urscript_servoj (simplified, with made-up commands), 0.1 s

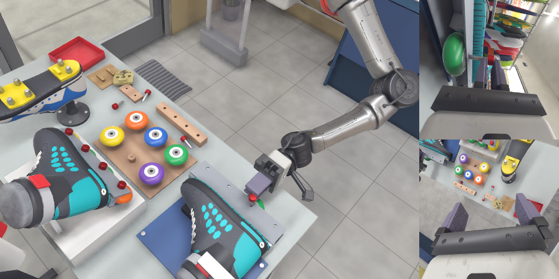R joints 68 50 -38 126 -104 88 33, 485 -192 392, 54 43 -72, 56 -82 -7, 94. L joints 10 59 -28 98 -58 -23 27, 579 455 121, 100 -1 0, 0 0 100, 11. Torso joints 382. Camera 988 645 865, -47 -39 -79, -69 72 6
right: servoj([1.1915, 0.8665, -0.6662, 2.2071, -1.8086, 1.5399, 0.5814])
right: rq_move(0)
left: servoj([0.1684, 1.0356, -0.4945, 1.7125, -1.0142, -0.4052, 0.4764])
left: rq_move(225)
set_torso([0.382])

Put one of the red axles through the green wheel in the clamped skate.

right: servoj([1.1914, 0.8676, -0.6658, 2.2068, -1.8078, 1.5400, 0.5803])
left: servoj([0.1602, 1.0189, -0.4860, 1.7000, -1.0427, -0.3979, 0.4899])
left: rq_move(255)
